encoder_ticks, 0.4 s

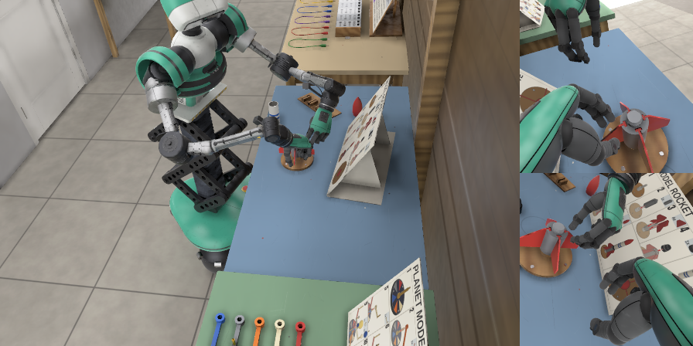R joints 61 43 -42 87 84 -76 -39, 572 -180 144, 1 0 -100, 39 92 0, 44, tips 15 18 124, 24 77 125, 6 77 125, -10 40 66, -22 39 59. L joints 60 11 -39 66 77 -85 -27, 531 -21 99, -41 -16 -90, -36 93 0, 23, tips 15 -28 124, 24 -65 125, 6 -66 125, -10 -40 66, -22 -39 60. Torso joints 211. Base. Camera 1163 -1250 1193, -43 61 -67, 86 50 -10
2745,2541,1569,3033,3003,1179,1604,44,15,18,124,24,77,125,6,77,125,-10,40,66,-22,39,59,2726,2173,1607,2798,2928,1077,1736,23,15,-28,124,24,-65,125,6,-66,125,-10,-40,66,-22,-39,60,211,0,0,2048

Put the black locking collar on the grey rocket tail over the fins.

2745,2539,1557,3107,3006,1167,1641,59,15,10,124,24,84,125,6,84,125,-10,40,66,-21,40,59,2707,2249,1635,2946,2933,1037,1788,23,15,-27,124,24,-66,125,6,-66,125,-10,-40,66,-21,-39,60,211,0,0,2048
